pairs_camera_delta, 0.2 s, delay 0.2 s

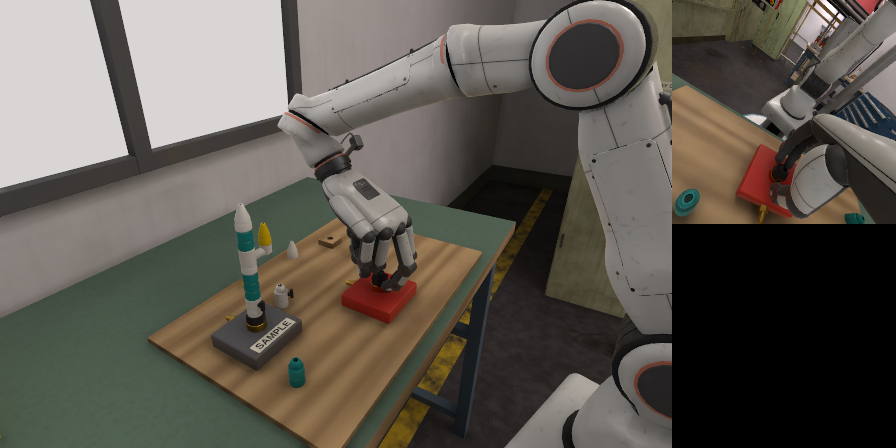R 76 89 736, 3 90 43, 76 26 -59, 35, tips 20 39 176, 34 95 177, 9 95 177, -14 58 83, -31 58 75. Camera 1290, -2 -90 -43

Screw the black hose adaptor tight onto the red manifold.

position x=+0 y=+0 z=-1 rotation rx=-1.2 ry=-35.1 rz=-16.8 grip=+7 thumb thumb_x=+1 thumb_y=-3 thumb_z=+0 index index_x=+0 index_y=+4 index_z=+0 middle middle_x=+0 middle_y=+4 middle_z=+0 ring ring_x=+0 ring_y=-1 ring_z=+9 little little_x=+1 little_y=-2 little_z=+7
